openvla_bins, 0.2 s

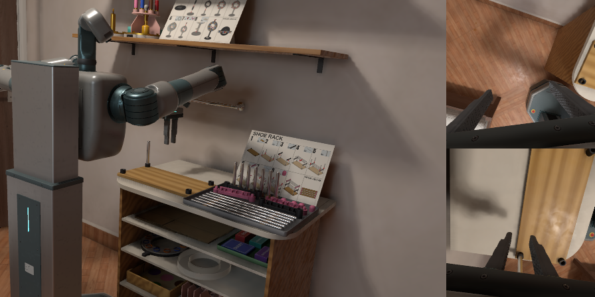R -263 -36 2007, -8 97 22, -55 15 -83, 40. L -730 -166 2012, -9 97 22, 99 11 -11, 128. Base. Camera 602, 8 -97 -22

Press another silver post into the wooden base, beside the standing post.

163 136 113 128 128 128 79 128 128 128 128 128 128 255 128 128 128
